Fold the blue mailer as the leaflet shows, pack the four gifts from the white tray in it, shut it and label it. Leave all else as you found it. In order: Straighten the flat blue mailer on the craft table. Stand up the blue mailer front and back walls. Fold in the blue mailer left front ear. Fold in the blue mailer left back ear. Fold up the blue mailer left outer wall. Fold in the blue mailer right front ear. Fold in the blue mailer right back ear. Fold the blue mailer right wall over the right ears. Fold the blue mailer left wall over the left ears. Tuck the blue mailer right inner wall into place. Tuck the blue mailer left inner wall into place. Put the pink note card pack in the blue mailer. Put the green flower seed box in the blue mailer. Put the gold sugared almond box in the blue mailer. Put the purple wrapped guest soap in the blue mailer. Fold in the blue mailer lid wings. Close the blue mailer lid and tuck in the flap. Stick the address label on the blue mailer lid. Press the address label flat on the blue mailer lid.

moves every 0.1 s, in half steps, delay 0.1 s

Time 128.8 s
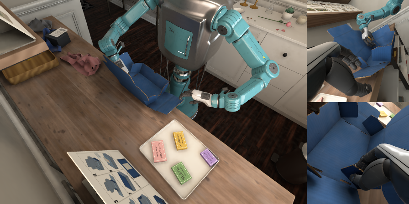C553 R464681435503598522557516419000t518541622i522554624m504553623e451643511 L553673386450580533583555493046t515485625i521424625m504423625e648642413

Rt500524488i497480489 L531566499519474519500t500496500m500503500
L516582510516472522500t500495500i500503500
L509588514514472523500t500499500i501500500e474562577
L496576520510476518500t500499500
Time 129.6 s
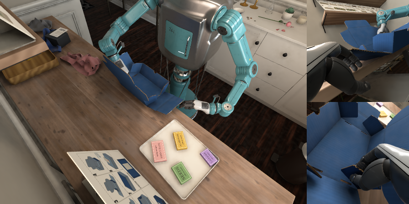C553 R464681435503598522557516419000t517541622i521553624m504553623e451643511 L549691392430564531571569518039t515481625i521426625m504426625e641659432

L467432496494536487500e501460410
R501512502500500500500 L464436499489536491500e487464412
R508522506495500506500 L463440501487538494500
R511530509494498506500 L467452502490532495500
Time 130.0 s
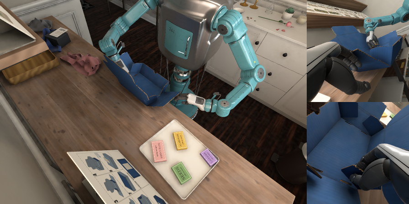C553 R465682435502598520557516419000t517541622i521554624m504553623e452644513 L542677392445572543577563493039t515481625i521426625m504426625e639652414

R508534506499498503500 L481474500494518495500
R503534501504500499500 L493492498
R500536500505500496500t499524488m500500501
R501536502507498496500t502525488i499484492m500495497
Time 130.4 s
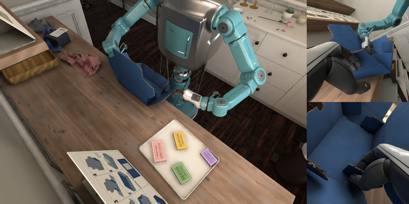C553 R466685435501598519556515419000t517540622i521552623m504553623e452645514 L540674393450574545577562485039t515481625i521426625m504426625e636650409

hold
hold
hold
hold
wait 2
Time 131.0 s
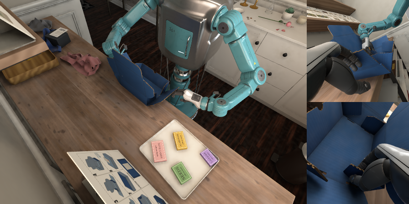C553 R467686435501598519557515419000t517540623i517551622m504551622e453646513 L540674392449574545577562486039t515481625i521426625m504426625e636651409

L497502497
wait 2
L497500511512490498500t500502500i500498500m500498500
L498498528527482498500t500503500i500497500m500497500
R497528505 L499498538532478496500t500508500i500491500m500492500
L499498538530478497500t500502500i500496500m500498500
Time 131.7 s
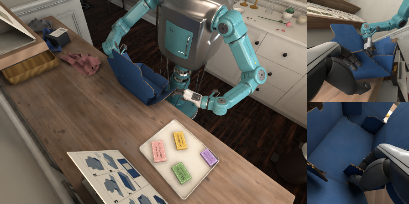C553 R467686435501598519557515419000t517539623i517551622m504551622e453646513 L540674396446569549579562499043t515483625i521424625m504423625e640651414

L499498536530478497500t500506500i501492500m500495500
L499498536531478499500t500502500i501496500m500498500
L492500540531482505500t500508500i501490500m500493500
L484502543531486511500t500502500i500495500m500498500e503524549
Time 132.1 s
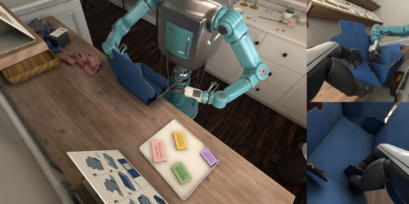C553 R467686435502598519557515419000t517539623i517551622m504551622e453646513 L540673405439558554578558525055t515488625i521416625m504418625e645653424

L474504544531488517500t500506500i500491500m500494500
L470506543528488521500t500503500i500495500m500497500
L468506544526486523500t500508500i500490499m500492500
L469506541522484524500t500512500i500486498m500488500
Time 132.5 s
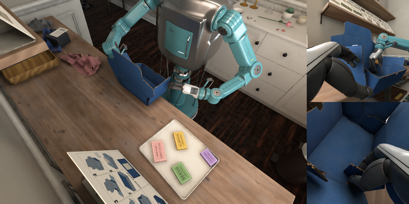C553 R467686435501598519557515419000t517539623i517551622m504551622e453646513 L535672414427537558566560545068t515494625i521408625m504412625e641661438

L470506537520480523500t500513499i500487498m500487500
L469506529515478520500t500503500i501495500m500498500
L462502512503488516500i500505501
L451498492488500510500t500497500i500507501m500503500
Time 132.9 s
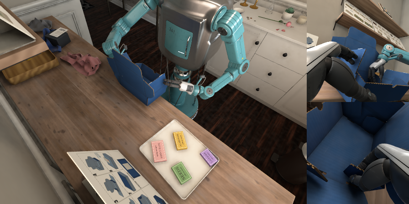C553 R467686435501598519557515419000t517539623i517551622m504551622e453646513 L529672421415517550548562561090t515504624i521395624m504402625e632668454

L442496476481514500500t500496500i500511501m500506501e463518430
L442498470478524490500i500506501e472506393
L457500478485526480500t500501500i500506500
R497528505504500499500 L472504492493524471500i500505500m499504500
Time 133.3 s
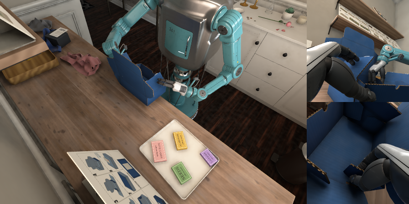C553 R467686435501598519557515419000t517539623i517551622m504551622e453646513 L518671417421524556554569548079t516501625i521406626m505407625e626669437

L479508500496522468500
L483508499500520468500t499487501i500505501m500504500
L494514494510506474500m500503500
L501520491519494479500t499491500i500501500m500502500
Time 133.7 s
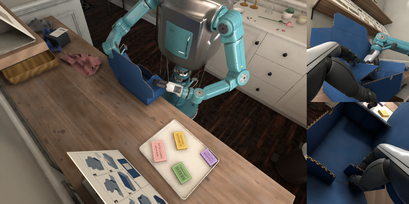C553 R467686435501598519557515419000t517539623i517551622m504551622e453646513 L516673417436539566574556538074t516500625i521412626m505409625e628664422

L504518492515492487500t500494500i500501500m499503500
Lt499495500i500502500m498505500
Lt499493500i500504500m498508500
Lt499492500i500504500
